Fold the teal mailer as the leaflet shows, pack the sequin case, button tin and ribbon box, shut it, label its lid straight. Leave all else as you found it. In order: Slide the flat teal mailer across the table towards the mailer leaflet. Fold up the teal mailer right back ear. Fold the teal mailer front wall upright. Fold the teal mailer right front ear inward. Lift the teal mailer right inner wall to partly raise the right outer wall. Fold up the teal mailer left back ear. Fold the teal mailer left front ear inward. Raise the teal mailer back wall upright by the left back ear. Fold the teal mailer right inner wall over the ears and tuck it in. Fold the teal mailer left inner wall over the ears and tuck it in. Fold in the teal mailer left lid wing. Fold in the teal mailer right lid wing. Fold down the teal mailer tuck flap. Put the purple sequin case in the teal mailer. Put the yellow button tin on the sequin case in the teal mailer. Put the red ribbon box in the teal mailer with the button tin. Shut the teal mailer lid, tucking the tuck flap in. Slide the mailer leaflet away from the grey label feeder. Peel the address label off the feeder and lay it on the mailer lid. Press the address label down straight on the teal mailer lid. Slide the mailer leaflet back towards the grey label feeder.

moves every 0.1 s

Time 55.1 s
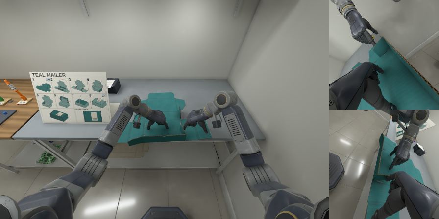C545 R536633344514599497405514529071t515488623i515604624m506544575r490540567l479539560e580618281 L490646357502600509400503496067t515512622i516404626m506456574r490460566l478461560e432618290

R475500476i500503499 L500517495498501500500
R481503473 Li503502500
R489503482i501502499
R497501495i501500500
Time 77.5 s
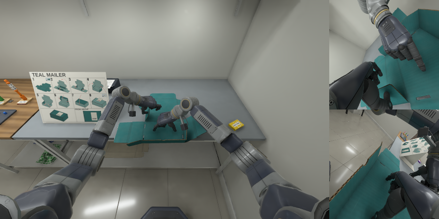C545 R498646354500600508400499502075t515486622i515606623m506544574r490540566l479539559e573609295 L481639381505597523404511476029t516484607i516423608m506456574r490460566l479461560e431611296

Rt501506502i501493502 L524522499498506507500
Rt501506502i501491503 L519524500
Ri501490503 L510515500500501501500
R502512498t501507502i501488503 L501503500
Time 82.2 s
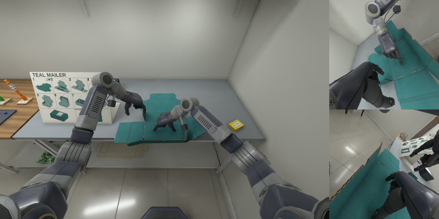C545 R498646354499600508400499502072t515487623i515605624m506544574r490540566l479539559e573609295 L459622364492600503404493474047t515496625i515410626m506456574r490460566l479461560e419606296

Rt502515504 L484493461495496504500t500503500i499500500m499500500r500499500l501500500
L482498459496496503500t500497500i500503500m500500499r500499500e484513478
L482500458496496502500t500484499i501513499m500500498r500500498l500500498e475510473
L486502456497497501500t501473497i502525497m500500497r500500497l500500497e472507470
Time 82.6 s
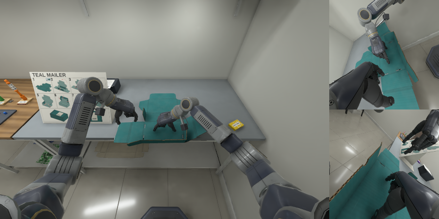C545 R498646354499600508400499502072t515487623i515605624m506544574r490540566l479539559e573609295 L451620346487599498406487469038t515491625i515418626m506456573r490459565l479461559e412612286

L493504455498497501500t500502500i500495500m500500501r500501501l500500501e473506467
L500507454t500511500i499487500r500500502l500500502e475505464
L504510455499498500500t499515501i499484501e478505463
L505515461501499500500e484507462
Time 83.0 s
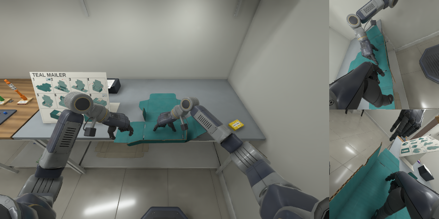C545 R498646354499600508400499502072t515487623i516605624m506544574r490540566l479539559e573609296 L450623327486599497407486465040t515491625i515415625m506456574r490460566l478461560e401614270

L504522471504500502500e497514462
L502532485508501503500e511522460
Rt502516503 L500536497510501504500
L497529506510501504500
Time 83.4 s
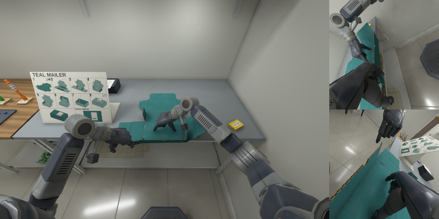C545 R498646354499600508400499502072t515487623i515605624m506544574r490540566l479539559e573609296 L450636319482598508408486464043t515493625i515413626m506456574r490460566l478461560e404623253

L495519513507502503500
Ri500486503 L492507520503501501500
Rt502517504 L493498526
L498492528
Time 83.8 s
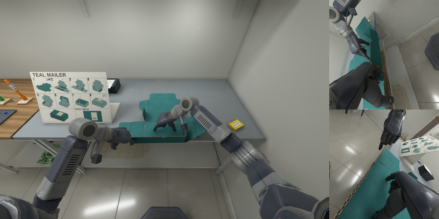C545 R498646354499600508400499502073t515487622i515605624m506544574r490540566l479539559e573609296 L447639327480597514408486465043t515493625i515413626m506456574r490460566l478461560e404623254

L505490527498500499500
L512489523495499498500
L518488519493498497500
Rt502518505 L524488514491498496500
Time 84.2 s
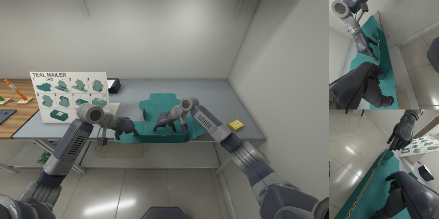C545 R498646354499600508400499502073t515486622i515605624m506544574r490540566l479539559e574609296 L452635337482598507408486464042t515493625i516415626m506456574r490460566l478461560e402616269

L529490507490499496500i499497499
L532494499492499497500
Rt502518504 L533499491495499498500i499496499e508498512
Ri501487503 L530505482i500496500
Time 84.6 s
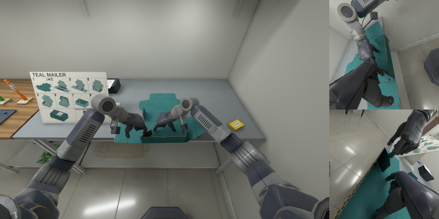C545 R498646354499600508400499502072t515487623i515605624m506544574r490540566l479539559e573609295 L465632336487599495408486464043t515493625i514414625m506456574r490460566l478461560e405612279

L523507480
L512505487
L499501500
L482495515i501500500
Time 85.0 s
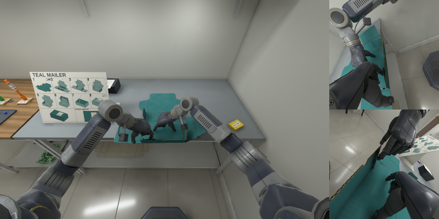C545 R498646354500600508400499502072t515487623i515605623m506544574r490540566l479539559e573609296 L471634331487599495408486464044t515493625i514411625m506456574r490460566l478461560e407615277

L468493521
L460497509i500501500
L462503492501500499500i500502500
Rt502517504 L474509475502498496500
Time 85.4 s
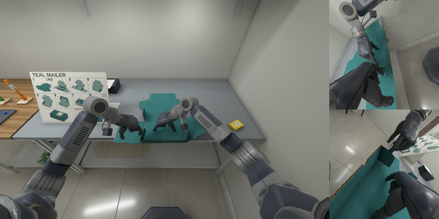C545 R498646354500600508400499502072t515487623i516605624m506544574r490540566l479539559e573609296 L455632334488599496408487464044t515493625i515412625m506456574r490460566l478461560e402614272

L487513465503496493500e506527447
Rt501516504 L500514461504495489500
Rt502516504 L513510467505494488500
L529504483504493492500
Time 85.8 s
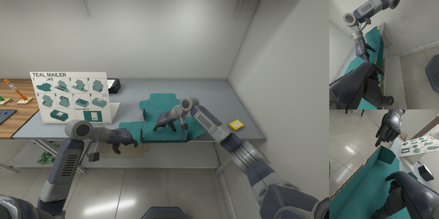C545 R498646354499600508400499502072t515487623i515605624m506544574r490540566l479539559e574609296 L454637320501600501409501458043t515493625i515413625m506456574r490460566l478461560e412628248

Rt502515504 L535500499501494497500
L526497511
L513494517500499500500
L504494517
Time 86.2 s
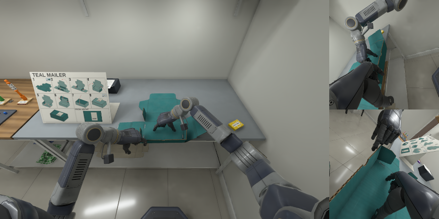C545 R498646354499600508400499502072t515488623i515605624m506544574r490540566l479539559e573609296 L466637321506600503412507452043t515493625i515413625m506456574r490460566l478461560e414629252

L501495512
L500497507
L498497501
Rt502514504 L494491494499502501500
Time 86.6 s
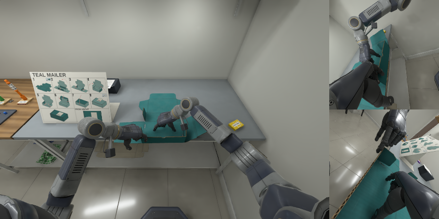C545 R498646354499600508400499502072t515488623i515605624m506544574r490540566l479539559e573609296 L466634325506600504413507452043t515493625i515413625m506456574r490460566l478461560e412627255

L489483492498505503500
L484474496498507505500
L485473500498507504500
L492484501498504502500
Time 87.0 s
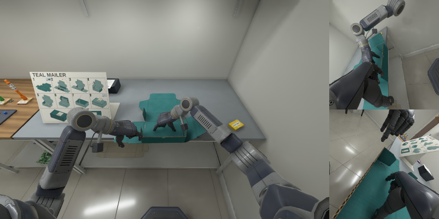C545 R498646354499600508400499502072t515487623i515605624m506544574r490540566l479539559e573609296 L460624323501600501408501460043t515493625i515413625m506456574r490460566l478461560e404620263

Rt502513503 L498496501
hold
hold
hold
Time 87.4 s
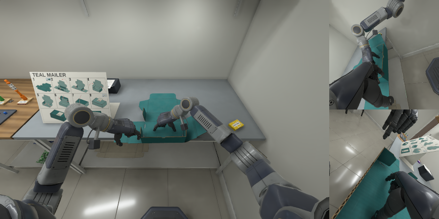C545 R498646354499600508400499502073t515487622i515605624m506544574r490540566l479539559e573609296 L459623323500600500408500461043t515493625i515413625m506456574r490460566l478461560e403619264

Rt502514504
hold
Rt502515504
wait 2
L498501499
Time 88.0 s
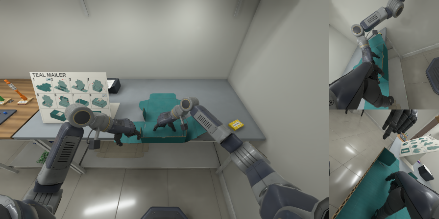C545 R498646354499600508400499502072t515487623i515605624m506544574r490540566l479539559e573609296 L459623323500600500408500461043t515493625i515413625m506456574r490460566l478461560e404619264

L489504491500498500500e499505483
L481509484501496499500
L488523491502496496500
L504534503502497495500
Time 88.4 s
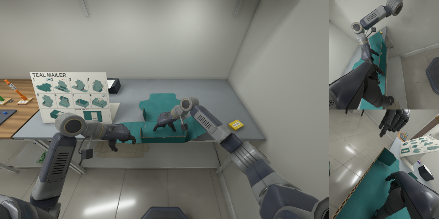C545 R498646354499600508400499502072t515487623i515605624m506544574r490540566l479539559e574609296 L454629318503600502410504457043t515493625i515413625m506456574r490460566l478461560e407625253

L524525509501497497500
L535510510501496499500
L527501513501496500500
L513499516500498500500
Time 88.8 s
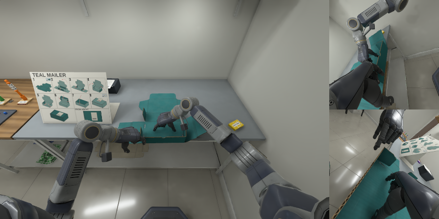C545 R498646354499600508400499502072t515487623i515605624m506544574r490540566l479539559e573609296 L465635323506600504413507452043t515493625i515413625m506456574r490460566l478461560e414629253

L504499512
L500498503
Ri500487503 L495493494500502501500
L490486490499504502500
